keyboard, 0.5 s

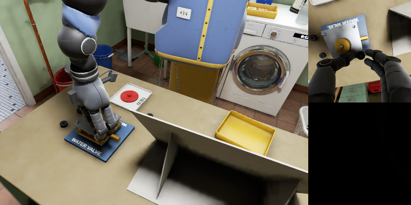R -150 455 403, 0 100 0, 70 0 -72, 28, tips 0 -26 177, 15 24 178, -15 25 178. Camera 552, 2 66 75, 100 -3 0

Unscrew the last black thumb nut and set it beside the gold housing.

> f2 q2 x28 thumb 0 9 -4 index 0 -6 -3 middle 0 -6 -3
